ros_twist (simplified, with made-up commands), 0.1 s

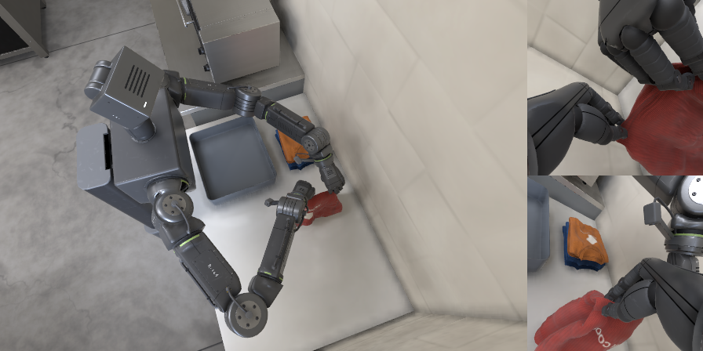R 446 -180 243, 11 2 -99, 62 78 9, 2, tips 12 28 106, 18 43 106, 4 43 106, -11 41 103, -24 40 92. L 554 -194 242, 19 -18 -96, -7 98 -20, 0, tips 12 -31 106, 17 -42 106, 2 -40 106, -11 -38 102, -23 -40 91. Base. Camera 279 -486 1208, 6 39 -92, 96 -27 -5

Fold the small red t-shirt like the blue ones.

right_twist: {linear: {x: 0.009, y: 0.035, z: 0.000}, angular: {x: 0.00, y: 0.00, z: 0.05}}
right_gripper: {position: 0.000}
right_thumb: {thumb_x: 0.000, thumb_y: 0.000, thumb_z: 0.000}
right_index: {index_x: 0.000, index_y: 0.000, index_z: 0.000}
right_middle: {middle_x: 0.000, middle_y: 0.000, middle_z: 0.000}
right_ring: {ring_x: 0.000, ring_y: 0.000, ring_z: 0.000}
right_little: {little_x: 0.000, little_y: 0.000, little_z: 0.000}
left_twist: {linear: {x: 0.009, y: 0.039, z: 0.001}, angular: {x: 0.00, y: 0.01, z: 0.04}}
left_gripper: {position: 0.000}
left_thumb: {thumb_x: 0.000, thumb_y: 0.000, thumb_z: 0.000}
left_index: {index_x: 0.000, index_y: 0.000, index_z: 0.000}
left_middle: {middle_x: 0.000, middle_y: 0.000, middle_z: 0.000}
left_ring: {ring_x: 0.000, ring_y: 0.000, ring_z: 0.000}
left_little: {little_x: 0.000, little_y: 0.000, little_z: 0.000}
cmd_vel: {linear: {x: -0.001, y: -0.011}, angular: {z: -0.05}}
